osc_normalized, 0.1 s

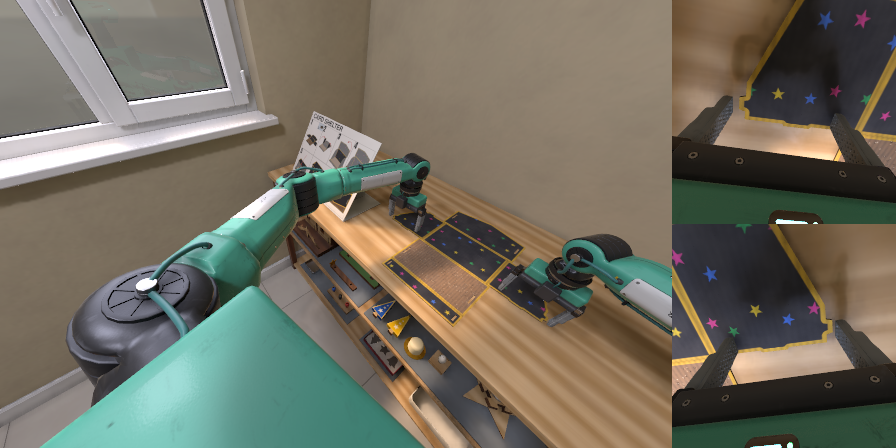R 661 -135 796, 1 5 -100, -22 -97 -6, 110. L 750 264 796, 0 -6 -100, -21 -98 6, 110. Base. Camera 119 54 1342, 56 48 -68, 65 -76 0

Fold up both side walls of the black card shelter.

[0.000, 0.000, 0.000, 0.000, 0.000, 0.000, -1.00, 0.000, 0.000, 0.000, 0.000, 0.000, 0.000, -1.00, 0.000, 0.000, 0.000]
